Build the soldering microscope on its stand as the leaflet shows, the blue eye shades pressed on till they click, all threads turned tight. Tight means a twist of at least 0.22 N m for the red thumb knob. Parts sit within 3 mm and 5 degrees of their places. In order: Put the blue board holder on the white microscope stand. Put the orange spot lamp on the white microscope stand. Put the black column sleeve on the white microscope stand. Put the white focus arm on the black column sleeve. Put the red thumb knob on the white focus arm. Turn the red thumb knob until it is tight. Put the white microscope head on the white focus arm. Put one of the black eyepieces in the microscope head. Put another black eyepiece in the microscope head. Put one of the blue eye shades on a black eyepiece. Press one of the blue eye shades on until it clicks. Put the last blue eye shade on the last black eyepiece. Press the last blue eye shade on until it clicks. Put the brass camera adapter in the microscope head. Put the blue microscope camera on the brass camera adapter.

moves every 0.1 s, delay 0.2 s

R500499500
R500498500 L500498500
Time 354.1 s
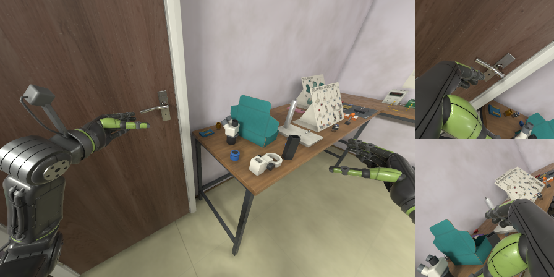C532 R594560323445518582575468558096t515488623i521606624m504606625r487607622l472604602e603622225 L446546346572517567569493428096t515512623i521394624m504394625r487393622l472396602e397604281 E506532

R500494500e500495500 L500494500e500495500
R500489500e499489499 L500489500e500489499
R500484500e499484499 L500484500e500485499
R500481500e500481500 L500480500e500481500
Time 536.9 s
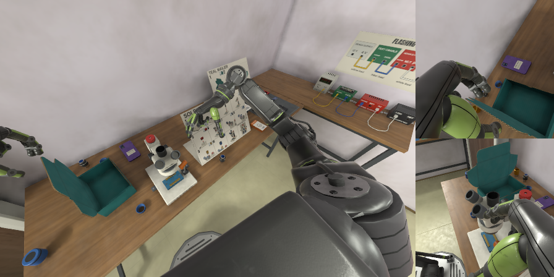C548 R499591334500577437400499499096t515490624i523604625m506604625r490540566l479539560e575588325 L388574295500600502521501402046t516484624i523423625m506423626r490460566l478461559e372544200 E472549

B504520430
B503519435
B503518441
B503516446
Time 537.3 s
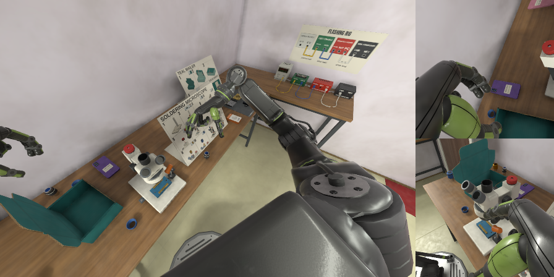C548 R499591334500577437400499499096t515490624i523604625m506604625r490540566l479539560e575588325 L388574295500600501521501402046t516484624i523423625m506423626r490460566l478461559e372544200 E472549

B502513454
B501511461
B501509469
B501507477
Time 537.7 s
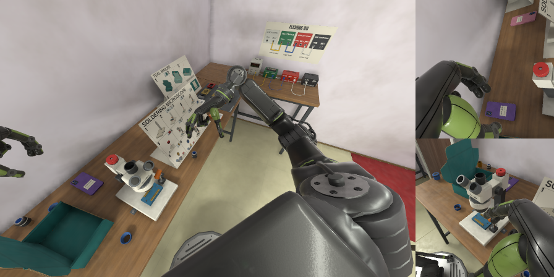C549 R499591334500577437400499499096t515490624i523604625m506604625r490540566l479539560e576588325 L388574295500600501521501402046t516484624i523423625m506423626r490460566l478461559e372544199 E472549

B500504486
hold
hold
hold
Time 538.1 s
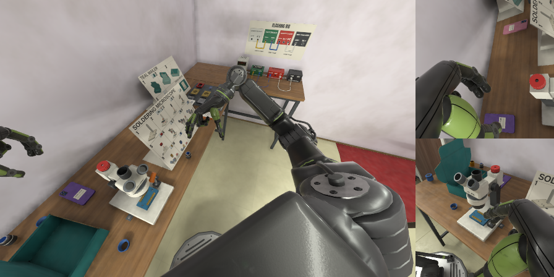C549 R499591334500577437400499499096t515490624i523604625m506604625r490540566l479539560e576588325 L388574295500600501521501402046t516484624i523423625m506423626r490460566l478461559e372544199 E472549

hold
hold
hold
E507501
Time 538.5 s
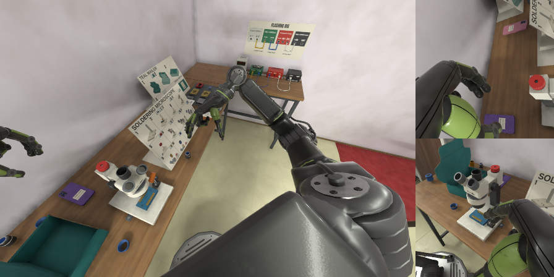C549 R499591334500577437400499499096t515490624i523604625m506604625r490540566l479539560e575588324 L388573295500600502521501402046t516484624i523423625m506423626r490460566l478461559e371544199 E472549

E529503
E561505
E595508
E620510
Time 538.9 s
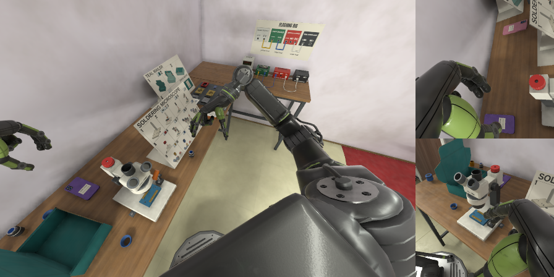C549 R503591334497577437400499503096t515490624i523604625m506604625r490540566l479539560e579588322 L390573299500600501517501401046t516484624i523423625m506423626r490460566l478461559e371543204 E474549

E633512
E631512
E614510
E585507
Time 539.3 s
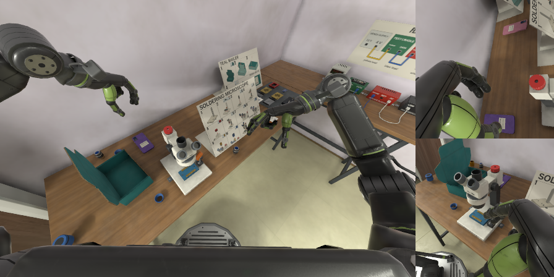C552 R557590318465577447416499554096t515490624i523604625m506604625r490540566l479539560e615587268 L442573347501600501463501407046t516484624i523423625m506423626r490460566l478461559e376543276 E505551

E550504
hold
hold
hold
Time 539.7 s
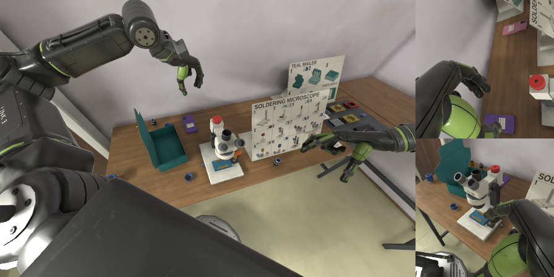C553 R584589293449577463441499580096t515490624i523604625m506604625r490540566l479539560e621586226 L487572360501600501433501426046t516484624i523423625m506423626r490460566l478461559e400542317 E525553

hold
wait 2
R502510504500506501500t500509501i500492501m500493500
R506522510500513502500t500514501i500486501m500488500
R509532514500519503500t500512500i500488500m500488500
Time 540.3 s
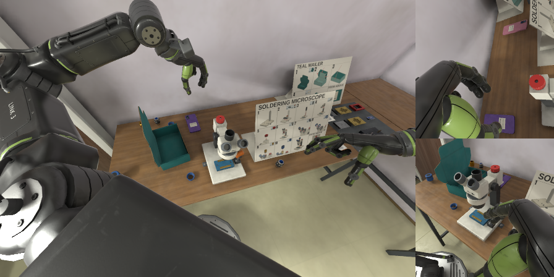C553 R585589292448577464442499581096t515490624i523604625m506604625r490540566l479539560e621586224 L489572360501600501432501427046t516484624i523423625m506423626r490460566l478461559e401542318 E526553

R510539517500523504500t500509499i500491499m500488500
R511543519500525505500t500503500i500499500m500496500r500500499l500500499
R511545520500527505500t501517499i500492500m500490499r500500497l500500498
R510546521500527504500t500507500i500496500m500498500r500500499l500499500
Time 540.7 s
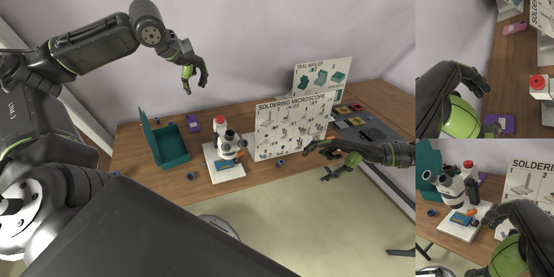C553 R588603299437575479465498594069t515505624i523588625m506590625r490540566l479539560e619592217 L489572360501600501432501427046t516484624i523423625m506423626r490460566l478461559e401542318 E526553

R510546521500527504500t500515499i500491500m500493500r500501498l500500499
R510545521500528505500t499493500i500502500m500502501r500500502l500500501
R510545521500527505500
R509541519500525504500t500490500
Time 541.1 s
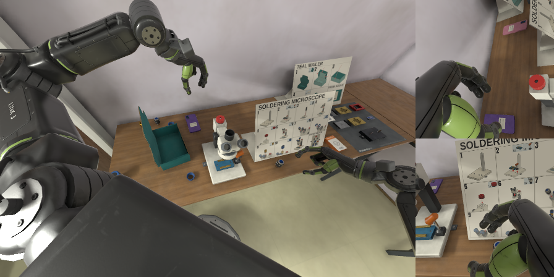C553 R593623310429570506505497600050t515517624i523582626m506583625r490540564l479539559e613601209 L489572360501600501432501427046t516484624i523423625m506423626r490460566l478461559e401542319 E526553

R507536517500522503500
R505529513500517502500
R503520509500513502500
R501510505500507501500
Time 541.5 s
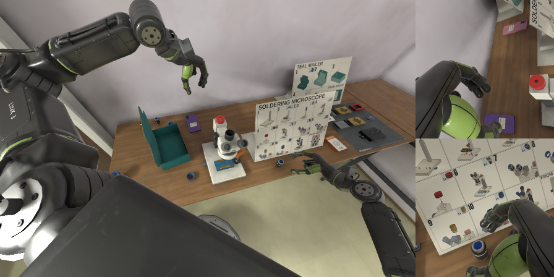C553 R597642319431565532541499591061t515509624i523585625m506585626r490540566l478539560e605610207 L489572361501600501432501427046t516484624i523423625m506423626r490460566l478461559e401542319 E526553

R500503501
hold
hold
hold
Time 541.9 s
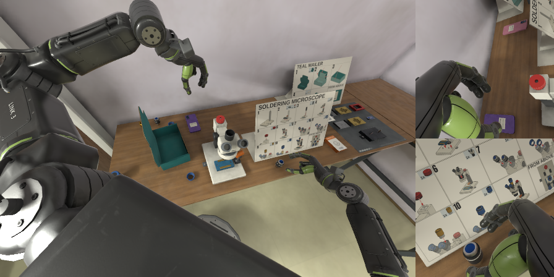C553 R598648322434564540552500586061t515508624i523585625m506585626r490540566l478539560e602612208 L489572361501600501432501427046t516484624i523423625m506423626r490460566l478461559e401542319 E526553

hold
R501498500
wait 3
R496506502t500507500i500495500m500495500
R492513505500501500500
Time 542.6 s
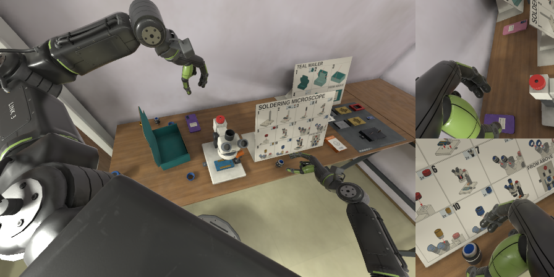C553 R598647322434564539552500586061t515508624i523585625m506585626r490540566l478539560e602612208 L489572361501600501432501427046t516484624i523423625m506423626r490460566l478461559e401542319 E526553

R489516506t500506500i500495500m500495500
R490515506t500504500i500495500m500494500
R491513505t500504500i500495500m500494500
R493510503500500500500i500495500m500494500
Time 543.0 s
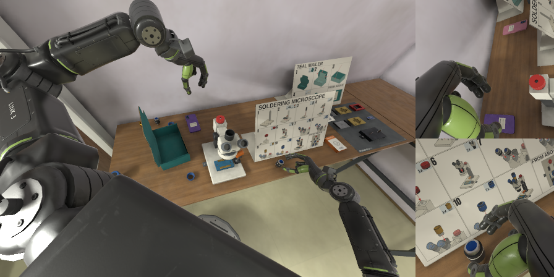C553 R596652324435564540552500585050t515515624i523580626m506580626r490540566l478539560e599615210 L489572361501600501432501427046t516484624i523423625m506423626r490460566l478461559e401542319 E526553

R496504501t500503500i500495500m500494500
R499500500t500504500i500495500m500494500
R500499499i500495500m500494500
Rt500504500i500495500m500494500
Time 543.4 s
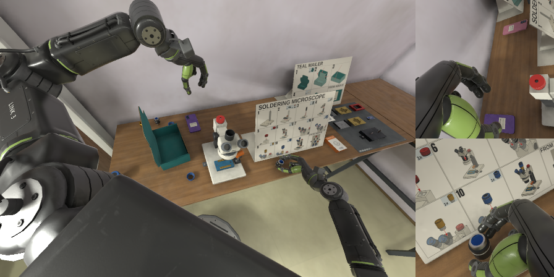C553 R592657326434564540552501585040t515518624i523574626m506573626r490540566l478539560e596616212 L489572360501600501432501427046t516484624i523423625m506423626r490460566l478461559e401542318 E526553

Rt500504500i500495500m500494499
Rt500504500i500494500m500499499
Rt500499500i500494500
Rt500504499i500498499m500497499
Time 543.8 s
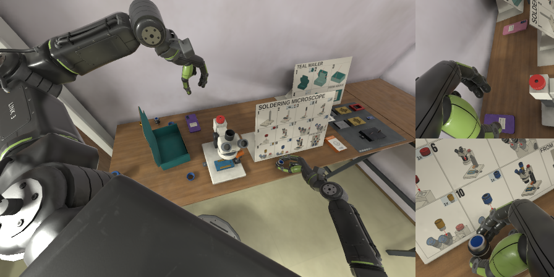C553 R592657326434564540552500585029t515522624i523567626m506566626r490540566l478539560e596616212 L489572360501600501432501427046t516484624i523423625m506423626r490460566l478461559e401542318 E526553

Rt500511498i499496499m500494499r500501498l501500498
Rt501517496i499495498m500492498r500500497
R500497499t501517496i499493498m500492497r500500497l501500497
R500488499t501517496i499492497m500491497r500500497
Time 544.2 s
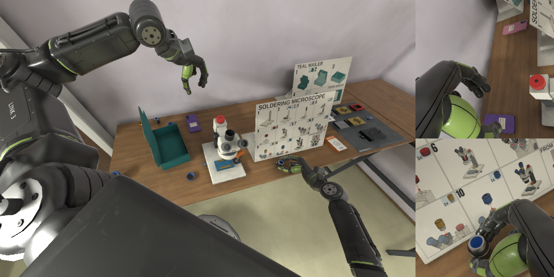C553 R592657326434564540552500585027t515522624i524565626m506565625r490540566l479539559e596616212 L489572360501600501432501427046t516484624i523423625m506423626r490460566l478461559e401542318 E526553

R500476499r500500497l501500497
R497465497501498500500r500500497
R492459492502496499500r500500497l500500498
R483460484505492498500t502517496r500501497l500500498
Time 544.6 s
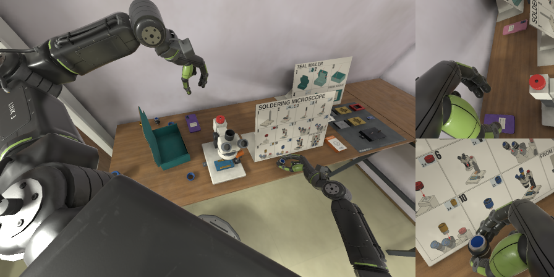C553 R593652326435564540552501585026t515524624i523564625m507565625r490540562l479539556e598615211 L489572360501600501432501427046t516484624i523423625m506423626r490460566l478461559e401542318 E526553

R475464477507488497500
R471467474507486496500r500501498l500501498
R469468473508484496500
R469470473508484497500
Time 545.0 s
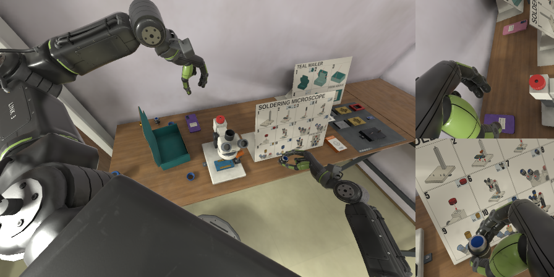C553 R587637321433564537544495589026t515523624i523564625m507564625r490540559l479539553e602611204 L489572360501600501432501427046t516484624i523423625m506423626r490460566l478461559e401542318 E526553

R470470473508485497500i499493498r500501499l500501499
R469469473508484497500
R468469474509484497500
R467469477509484497500r499501499l500501500
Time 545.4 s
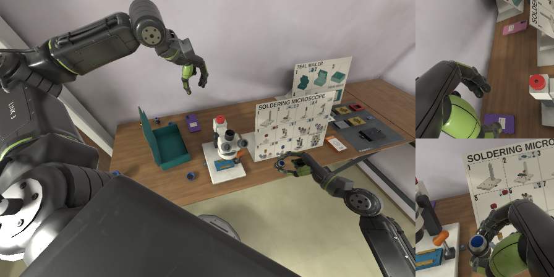C553 R572622308429565528520480596026t516523624i523564625m507564625r490541557l478541551e606607196 L489572361501600501432501427046t516484624i523423625m506423626r490460566l478461559e401542319 E526553

R466468481508484497500
R464468486509484497500
R462468492509484498500
R460468499509484499500
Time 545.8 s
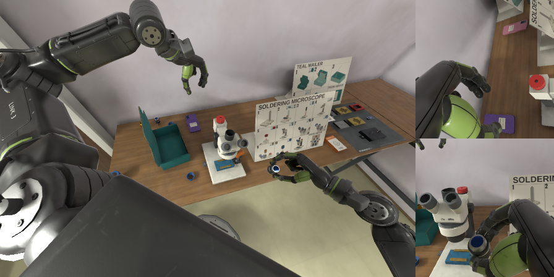C553 R557609298427566519495468594026t516523624i523564625m507564625r490542556l478542551e608604195 L489572361501600501432501427046t516484624i523423625m506423626r490460566l478461559e401542319 E526553

R460469506509485500500
R461472512509486500500
R462475516508486501500
R465481517507488501500m499491496r500501500
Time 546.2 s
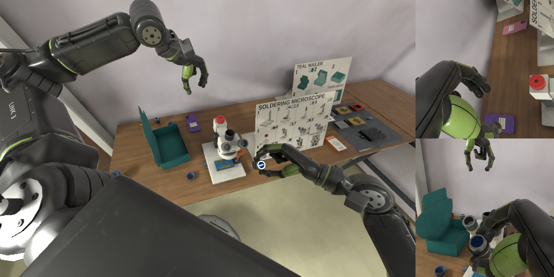C553 R539595298425566510472455585026t516523624i523564625m507564625r490542556l478542551e607607209 L489572361501600501432501427046t516484624i523423625m506423626r490460566l478461559e402542319 E526553

R470489516506490501500
R480500513504493501500
R491508508
R498507503501500500500
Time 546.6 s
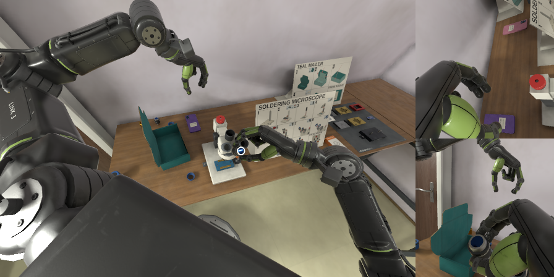C553 R525588304424565503459448574026t516523624i523564625m506564625r490543556l478542551e601610230 L489572361501600501432501427046t516484624i523423625m506423626r490460566l478461559e402542318 E526553

hold
hold
hold
R498501502503497496500
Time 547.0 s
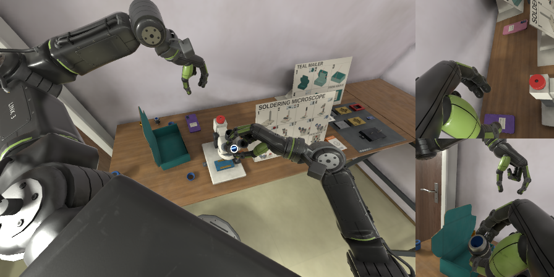C553 R521590308424564501455445571026t516523624i523564625m506564625r490543556l478542551e598611233 L489572360501600501432501427046t516484624i523423625m506423626r490460566l478461559e402542318 E526553

R497503505505494492500
R498504505503495493500
R499504504502498497500
R499504503501499499500
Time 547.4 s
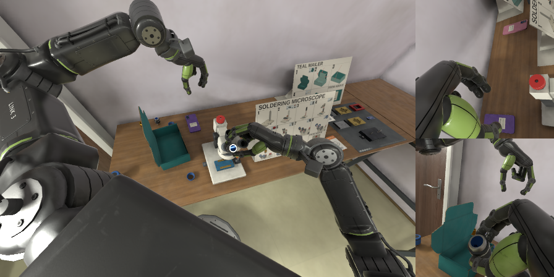C553 R520591309427569501449446567026t516523624i523564625m506564625r490543556l478542551e598610236 L489572360501600501432501427046t516484624i523423625m506423626r490460566l478461559e402542318 E526553

R499503502
R500501500
hold
Rt500517496
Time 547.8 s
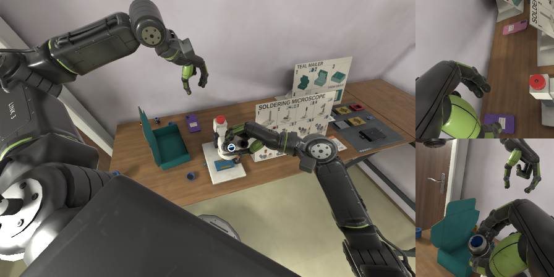C553 R520593311430571500446447565026t516523624i523564625m506564625r490543556l478542551e597609238 L489572360501600501432501427046t516484624i523423625m506423626r490460566l478461559e402542318 E526553

hold
R501500499
R500501500
R500503501
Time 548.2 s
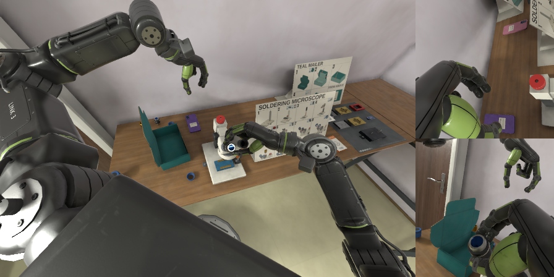C553 R520594311430571500446447565026t516523624i523564625m506564625r490543556l478542551e597609238 L489572360501600501432501427046t516484624i523423625m506423626r490460566l478461559e402542318 E526553

R499504502
R499504502
R500504502
R500503502
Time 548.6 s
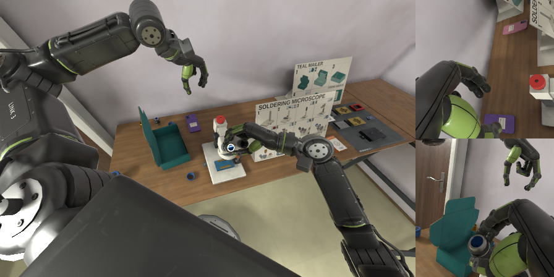C553 R520595312430571500446447565026t516523624i523564625m506564625r490543556l478542551e597610238 L489572360501600501432501427046t516484624i523423625m506423626r490460566l478461559e402542318 E526553

R500501501
hold
hold
hold
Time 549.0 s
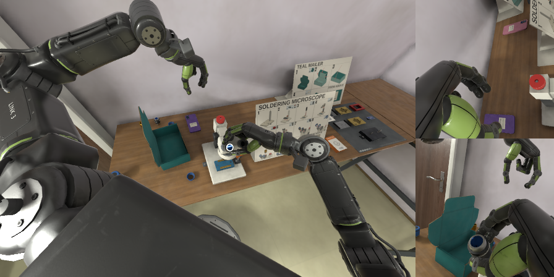C553 R519597314430571500446446565026t516523624i523564625m506564625r490543556l478542551e596610239 L489572360501600501432501427046t516484624i523423625m506423626r490460566l478461559e402542318 E526553

R501500499500499500500
R502499499500497500500
R503499499500496500500
R503499499500496500500
Rt499517496i500494499
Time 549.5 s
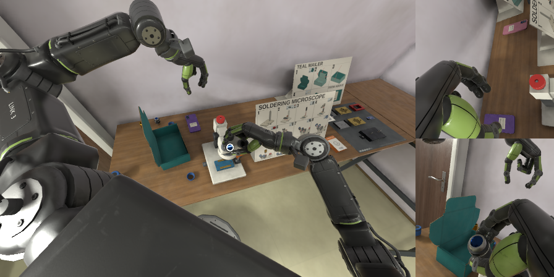C553 R520597314430571499445447564026t516523624i523564625m506564625r490543556l478542551e596610240 L489572361502600501432501427046t516484624i523423625m506423626r490460566l478461559e402542319 E526553

hold
R501500498
R500500498500501500500
hold
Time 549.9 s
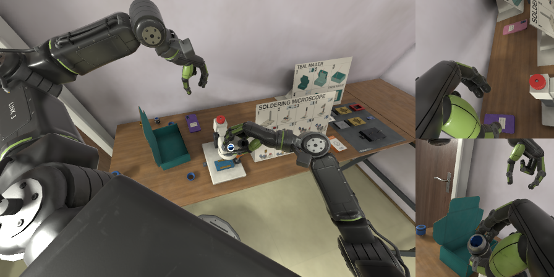C553 R520597313430571495442447562026t516524624i524565626m506564625r490543556l478542551e596609241 L489572360502600501432501427046t516484624i523423625m506423626r490460566l478461559e402542318 E526553

hold
R501499499t499512497i499494498m500492497 L500489499t499504500i500496500m500496500
Rt500504499i500498499m500497499 L500480499
Rt500499500i500501500m500501500 L500474498
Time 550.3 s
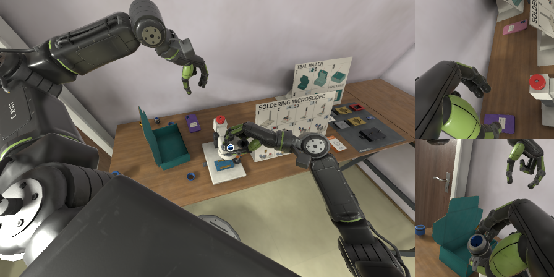C553 R520597313430571496443447562026t516524624i524565626m506564625r490543556l478542551e596610240 L489572360501600501432501427046t516484624i523423625m506423626r490460566l478461559e402542318 E526553

R501498498t500497500i500504500m500503500 L500472499
R502498498t500495500i500505500m500505500 L500476499
R503496498t499491500i500511500m500512500r500498503l501498502 L501481499
R507490497t499496500i499509500m500509500r500499503l500499503 L501489498
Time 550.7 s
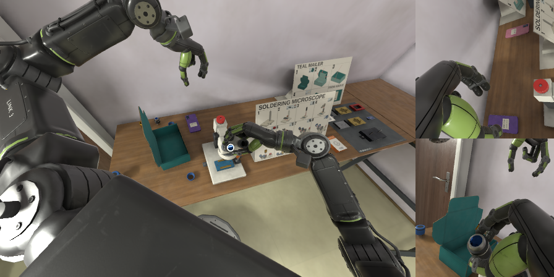C553 R520597313430571496443447562030t516522624i525567626m506567625r490543556l478542551e596609240 L489562361502600501432502427053t515487624i524419625m506419626r490460566l478461559e403539319 E526553

R513483494i499505500r500498506l501498505
R520481486r500500504l500499503
R526482477r500500504
R530487469r500500502l500500502
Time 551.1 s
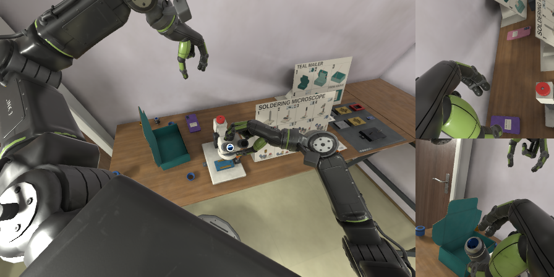C553 R522594313430571496443447562046t515516624i524577626m507577625r490542559l478541554e598608240 L489557361502600500432501427053t515487624i524419625m506419626r490460566l478461559e405537320 E526553

R531493463r500500502
R530496461r500500502
R530496461l501500502
R530495462r500499501
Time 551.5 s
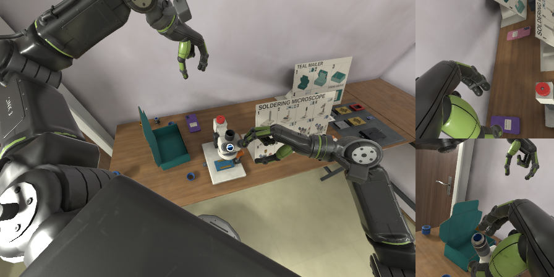C553 R536587300430571497443446562046t515516624i524577626m507577625r490541564l478539557e607605228 L489557360502600500432501427053t515487624i524419625m506419626r490460566l478461559e404537320 E526553

R530496462r500499501
R530496462 L500499499
R529496463
R526497467
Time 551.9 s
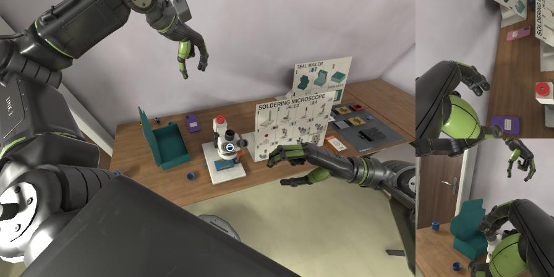C553 R549585284430571497443446562046t515516624i524577626m507577625r490540566l479539559e613601208 L489557361502600500432501427053t515487624i524419625m506419626r490460566l478461559e404537320 E526553

R523497472
R517497478
R512498484
R507499491
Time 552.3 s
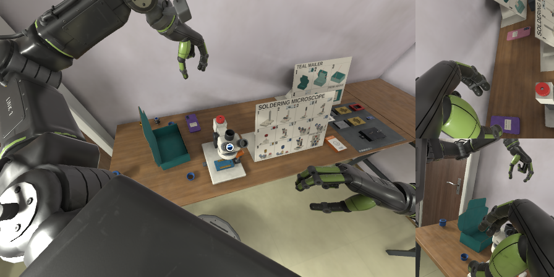C553 R561584269430571497443446562046t515516624i524577626m507577625r490540566l479539559e614595191 L489557361502600500432501427053t515487624i524419625m506419626r490460566l478461559e404538321 E526553

hold
hold
hold
hold
